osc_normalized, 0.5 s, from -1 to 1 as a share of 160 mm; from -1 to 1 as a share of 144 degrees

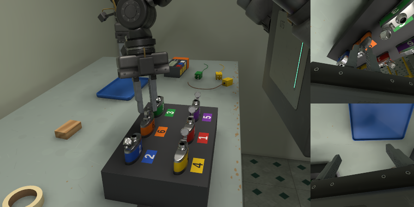R 563 -289 154, 0 0 -100, 0 -100 0, 110. L 441 59 128, -10 23 -97, -92 -39 0, 20. Camera 337 614 396, 14 -90 -42, -99 -13 -4

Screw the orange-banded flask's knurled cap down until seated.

[0.000, 0.000, 0.000, 0.000, 0.000, 0.000, -1.00, -0.009, -0.005, 0.000, 0.000, 0.001, -0.073, 0.81]
